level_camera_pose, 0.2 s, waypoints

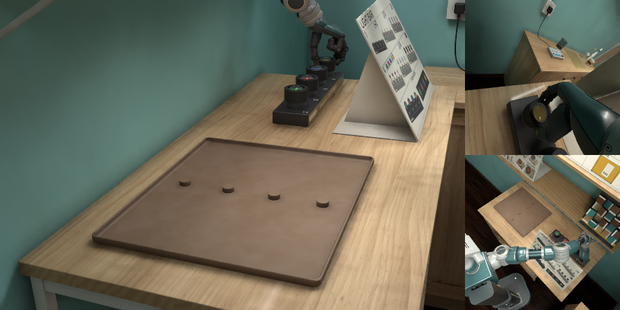R 258 416 1647, 1 100 -1, 93 -1 37, 50, tips 8 12 124, 24 78 126, 6 76 125, -10 43 56, -22 42 51. Base. Camera 494, -1 39 92, 100 3 0
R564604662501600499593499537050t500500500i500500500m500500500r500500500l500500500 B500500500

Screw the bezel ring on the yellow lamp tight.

R565604662501600500599499515034t518524496i497488497m499490497l501499500
